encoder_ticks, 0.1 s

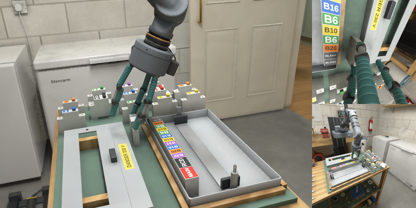R joints -15 18 59 80 -21 78 10, 531 30 86, -42 4 -91, -53 -82 21, 66. Torso joints 872. Base. Camera 438 -686 428, 21 89 -40, 97 -25 -5
1878,2251,2720,2958,1813,2931,2157,66,872,0,0,2048

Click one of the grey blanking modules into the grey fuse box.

1878,2251,2720,2958,1813,2931,2157,43,872,0,0,2048
